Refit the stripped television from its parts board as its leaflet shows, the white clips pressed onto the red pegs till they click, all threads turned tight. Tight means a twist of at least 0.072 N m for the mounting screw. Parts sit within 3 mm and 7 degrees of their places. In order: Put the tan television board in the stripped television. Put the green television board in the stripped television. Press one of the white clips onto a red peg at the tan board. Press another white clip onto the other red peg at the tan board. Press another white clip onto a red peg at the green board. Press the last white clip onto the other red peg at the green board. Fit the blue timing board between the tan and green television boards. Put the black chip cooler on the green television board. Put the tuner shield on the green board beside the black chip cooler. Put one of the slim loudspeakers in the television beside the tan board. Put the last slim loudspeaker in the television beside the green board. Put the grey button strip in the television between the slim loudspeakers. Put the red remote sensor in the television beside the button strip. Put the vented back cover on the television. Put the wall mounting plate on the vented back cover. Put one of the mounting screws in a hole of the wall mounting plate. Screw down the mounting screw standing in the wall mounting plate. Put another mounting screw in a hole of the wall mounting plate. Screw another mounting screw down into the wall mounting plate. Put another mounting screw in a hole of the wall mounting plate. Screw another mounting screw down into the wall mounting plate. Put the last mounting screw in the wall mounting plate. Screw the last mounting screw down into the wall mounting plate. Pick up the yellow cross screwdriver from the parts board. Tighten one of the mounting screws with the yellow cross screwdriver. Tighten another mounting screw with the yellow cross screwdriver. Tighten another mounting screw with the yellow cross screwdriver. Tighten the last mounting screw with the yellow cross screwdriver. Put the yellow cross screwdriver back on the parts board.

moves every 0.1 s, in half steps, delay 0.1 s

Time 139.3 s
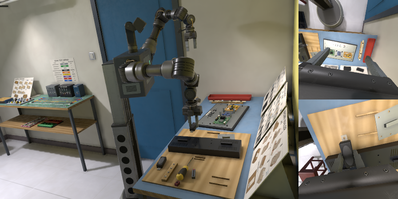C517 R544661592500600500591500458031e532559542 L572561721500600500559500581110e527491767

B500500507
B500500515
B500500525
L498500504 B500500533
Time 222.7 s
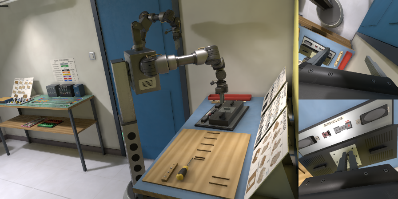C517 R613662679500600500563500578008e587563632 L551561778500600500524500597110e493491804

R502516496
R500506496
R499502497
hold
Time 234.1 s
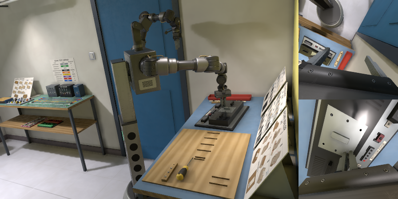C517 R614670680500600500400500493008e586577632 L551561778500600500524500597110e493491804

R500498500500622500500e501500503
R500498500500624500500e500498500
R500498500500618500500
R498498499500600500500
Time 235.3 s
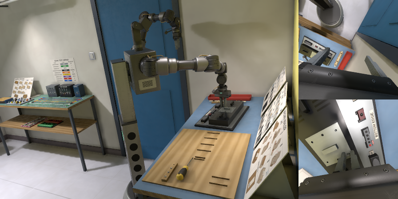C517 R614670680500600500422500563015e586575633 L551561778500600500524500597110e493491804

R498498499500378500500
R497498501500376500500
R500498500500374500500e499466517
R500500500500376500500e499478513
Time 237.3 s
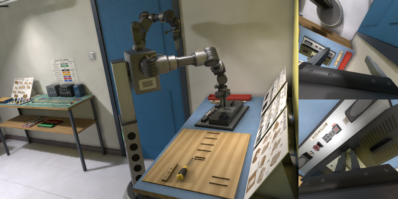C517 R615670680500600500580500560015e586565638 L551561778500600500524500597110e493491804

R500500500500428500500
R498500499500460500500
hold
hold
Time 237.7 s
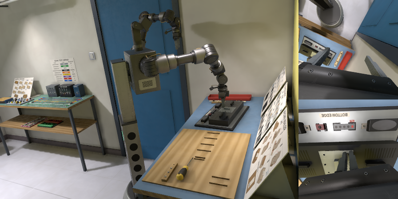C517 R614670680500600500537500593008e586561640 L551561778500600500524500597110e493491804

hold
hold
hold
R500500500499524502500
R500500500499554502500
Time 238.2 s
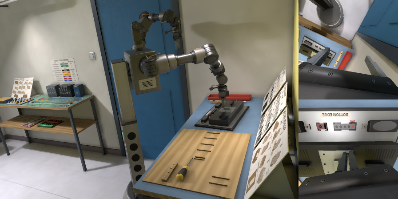C517 R614670680500600500538500593008e586561640 L551561778500600500524500597110e493491804

R500500500500586500500
R500500500501608498500
R500500500500622500500
R500500500500624500500
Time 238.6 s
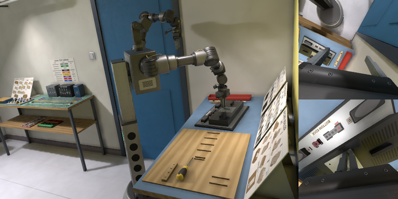C517 R614670680500600500586500550008e586565638 L551561778500600500524500597110e493491804

R500498500500624500500
R500498500501624498500
R500498500501622498500
R500498500500624500500
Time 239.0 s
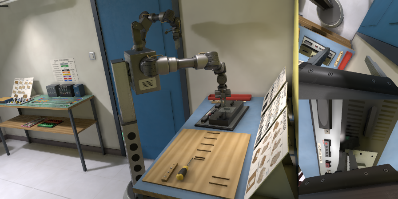C517 R614670680500600500594500465008e586571634 L551561778500600500524500597110e493491804

R500498500500624500500
R500498500500626500500e497514492
R500498500500624500500
R500498500500624500500e499500497
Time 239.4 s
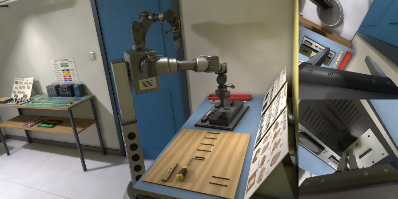C517 R614670680500600500542500409008e586577633 L551561778500600500524500597110e493491804

R500498500500622500500e502496501
R500498500500624500500e502496501
R500498500500624500500e502498501
R500498500500624500500e500494500
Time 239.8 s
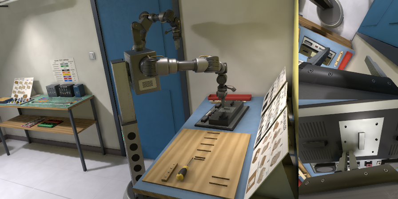C517 R614670680500600500448500415008e586577632 L551561778500600500524500597110e493492804

R500498500498624499500e497494501
R500498500498624499500e500502504
R500498500500624500500e499502497
R500498500500626500500e500502500
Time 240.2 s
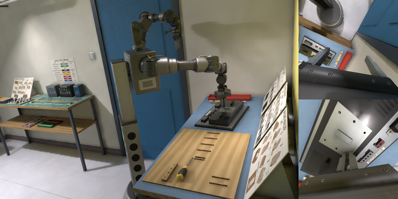C517 R614670680500600500401500487008e586577633 L551561778500600500524500597110e493491804

R500498500500624500500e498496499
R500498500500622500500e501496503
R500498500500624500500e500498500
R500498500500620500500e500500500
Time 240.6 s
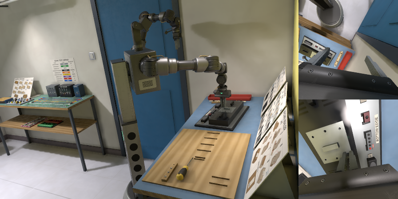C517 R614670680500600500427500569008e586577633 L551561778500600500524500597110e493491804

R500498500500600500500
R500498500500570500510
R500498500500514500507
R500498500500462500500
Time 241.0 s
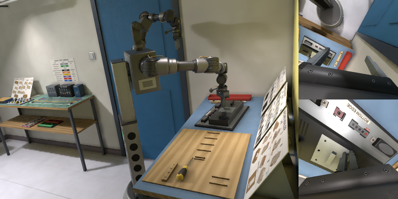C517 R614670680500600500480500598008e586578633 L551561778500600500524500597110e493491804

R498498499500418500500
R498500499502390501500e503472503
R498500499502378501500
R500500500500376500500
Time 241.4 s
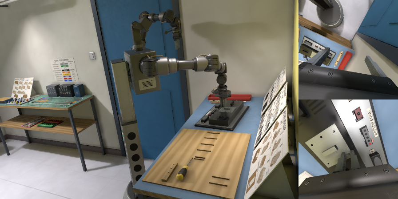C517 R614670680500600500427500568015e586575633 L551561778500600500524500597110e493491804

R499500502500376500500e500470515
R500498500500376500500
R500498500500376500500
R500498500500374500500
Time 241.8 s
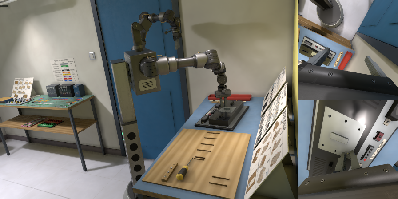C517 R614670680500600500401500486015e586569636 L551561778500600500524500597110e492492803

R498500499500376500500e500492504
R501500498501376498500e502502494
R501502498502376501500e500504496
R500500500500374500500e501498503
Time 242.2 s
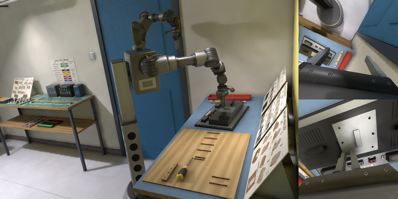C517 R614670680500600500448500414015e586566637 L551561778500600500524500597110e493491804

R499500502500376500500e499502502
R500498500501374498500e502498496
R499500497500374500500e503502497
R501498498500376500500e500498500
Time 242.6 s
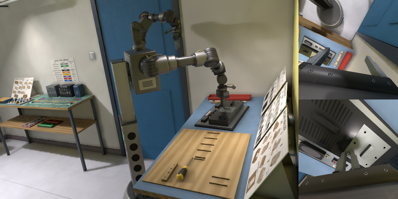C517 R614670680500600500534500406015e586567637 L551561778500600500524500597110e493491804

R500500500500374500500e502500501
R500500500500376500500e502500501
R499500502500374500500e499500502
R499500502500376500500e502502501
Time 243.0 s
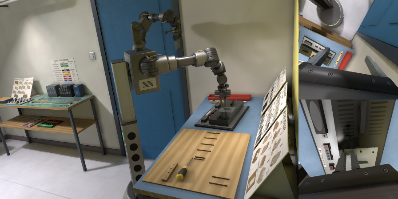C517 R614670680500600500595500468015e586566637 L551561778500600500524500597110e493492804

R500500500500376500500e502500501
R499500497500378500500e503496499
R500498500502374501500
R500500500500378500485
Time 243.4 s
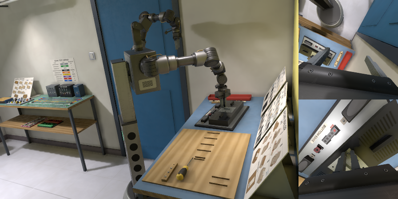C517 R614670680500600500585500553015e586566637 L551561778500600500524500597110e493491804

R500498500500400500500
R500500500500428500500
R498498499500460500500
R498498499500486500500
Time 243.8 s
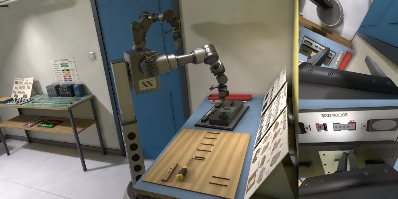C517 R614670680500600500536500593008e586562640 L551561778500600500524500597110e493491804

hold
hold
hold
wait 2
R498500499500526500500
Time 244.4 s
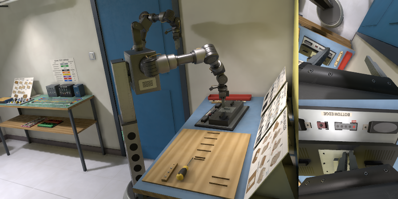C517 R614670680500600500533500594008e586561640 L551561778500600500524500597110e493491804

R500500500500554500500
R500500500500586500500
R500498500500610500500
R500498500500622500500
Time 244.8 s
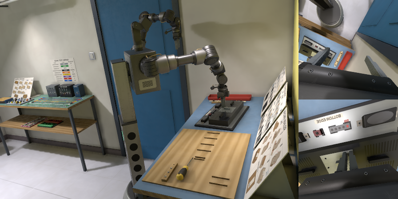C517 R614670680500600500555500583008e586564639 L551561778500600500524500597110e493491804

R500498500502622501500
R500498500502624501500
R500498500500624500500
R500498500500626500500
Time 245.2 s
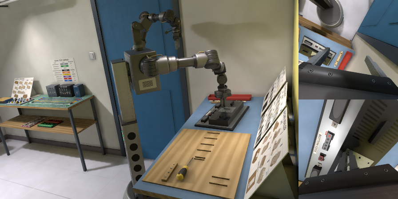C517 R614670680500600500600500501008e586570635 L551561778500600500524500597110e493491804

R500498500500624500500
R500498500500624500500
R500498500500624500500e501516498
R500498500500624500500e499502497
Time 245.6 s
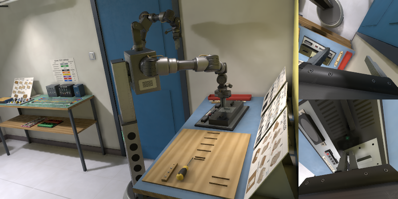C517 R614670680500600500563500423008e586576633 L551561778500600500524500597110e493491804

R500498500498626499500e500498504
R500498500498624499500e499498502
R500498500500624500500e502500501
R500498500500624500500e499500497
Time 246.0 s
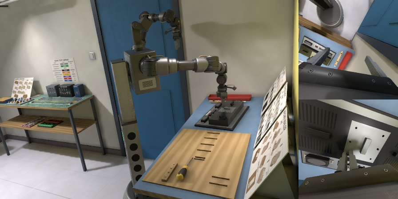C517 R614670680500600500479500402008e586577633 L551561778500600500524500597110e493491804

R500498500500624500500e500500500
R500498500500624500500e500494500
R500498500500624500500e499496497
R500498500500624500500e502500501
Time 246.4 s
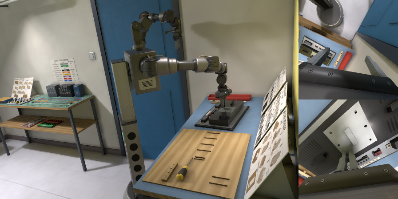C517 R614670680500600500411500455008e586577632 L551561778500600500524500597110e493491804

R500498500500624500500e500496500
R500498500500624500500
R500498500500626500500e501502503
R500498500500624500500e501496503
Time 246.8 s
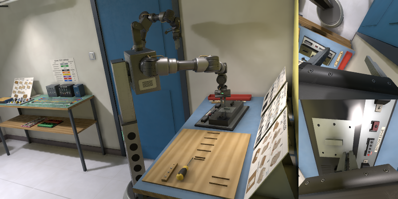C517 R614670680500600500409500541008e586577632 L551561778500600500524500597110e493491804

R500498500500622500500e500498500
R500498500500602500500
R500498500500574500510
R500498500500540500509
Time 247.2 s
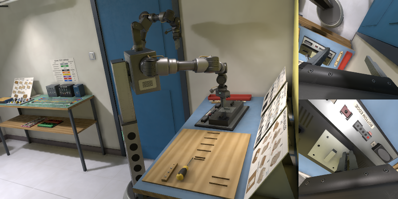C517 R614670680500600500469500595008e586578632 L551561778500600500524500597110e493492804

hold
hold
hold
hold
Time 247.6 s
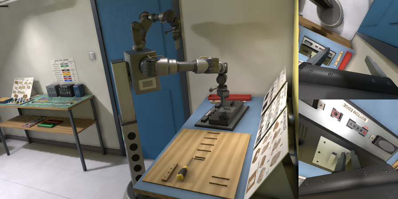C517 R615670680500600500486500599017e586579632 L551561778500600500524500597110e493491804

R498478499e503474497
R494454493e507454488
R477444466500494500500e507448449
R455454433500488500500e504446413
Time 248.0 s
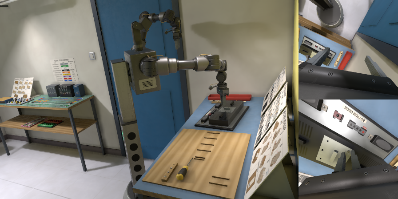C517 R614664679500600500485500599017e586575631 L551561778500600500524500597110e493491804

R440472405500486500500e496460387
R431488391501484503500e491474379
R426500388501482503500
R427502391499482502500
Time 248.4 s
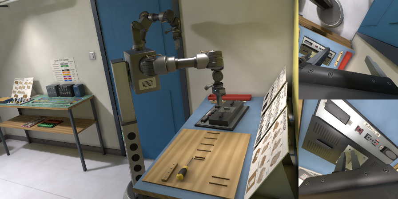C517 R601659660500600500475500597017e586566610 L551561778500600500524500597110e493491804

R429498390500482500500
R431500386499482502500
R434500383499482502500
R439502383499482502500
